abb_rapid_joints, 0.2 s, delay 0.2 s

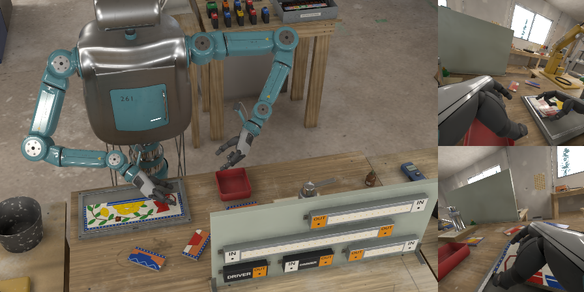R joints 41 30 -76 110 -13 -35 119, 439 64 44, 8 82 -56, 99 0 13, 50, tips 15 2 124, 15 91 126, 6 43 74. L joints 61 94 -90 127 -2 7 133, 386 249 125, 1 -81 -58, -100 -1 0, 42, tips 15 -8 124, 15 -86 126, 6 -43 74. Torso joints 283. Base. Camera 1696 -4 1381, -73 14 -67, 19 98 -1
T_ROB_R: MoveAbsJ [41.4,29.9,-76.3,109.9,-12.8,-35.4,119.2], vmax, fine, tool0;
T_ROB_R: g_MoveTo 50.3;
T_ROB_R: Set_thumb [14.6,1.7,124.4];
T_ROB_R: Set_index [14.8,90.8,125.5];
T_ROB_R: Set_middle [6.0,43.3,73.9];
T_ROB_L: MoveAbsJ [61.5,93.5,-89.8,126.6,-2.1,6.9,133.1], vmax, fine, tool0;
T_ROB_L: g_MoveTo 41.9;
T_ROB_L: Set_thumb [14.8,-8.0,124.4];
T_ROB_L: Set_index [15.2,-86.3,125.7];
T_ROB_L: Set_middle [6.1,-43.5,74.5];
Set_torso [282.5];
Set_base [0.0,0.0,0.0];

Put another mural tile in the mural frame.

T_ROB_R: MoveAbsJ [43.7,32.8,-77.0,113.6,-10.8,-36.1,120.2], vmax, fine, tool0;
T_ROB_R: g_MoveTo 49.4;
T_ROB_R: Set_thumb [14.6,2.2,124.4];
T_ROB_R: Set_index [14.9,91.0,125.5];
T_ROB_R: Set_middle [6.0,43.3,74.0];
T_ROB_L: MoveAbsJ [88.0,95.3,-118.7,133.5,24.4,2.7,104.9], vmax, fine, tool0;
T_ROB_L: g_MoveTo 44.5;
T_ROB_L: Set_thumb [15.0,-6.1,124.6];
T_ROB_L: Set_index [15.3,-88.3,125.8];
T_ROB_L: Set_middle [6.1,-44.0,74.1];
Set_base [0.0,0.1,0.0];
